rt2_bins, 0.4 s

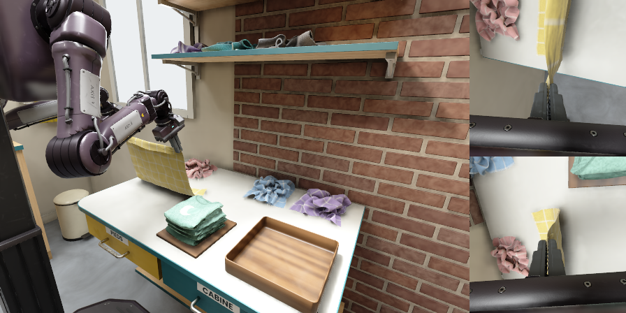R 384 -171 260, 40 0 -91, -91 0 -40, 2. L 387 197 261, 40 0 -92, -92 1 -40, 2. Base. Camera -233 -840 530, 79 52 -32, 55 -83 1

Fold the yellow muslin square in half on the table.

0 92 128 99 128 146 128 255 92 128 99 128 146 128 255 128 128 128
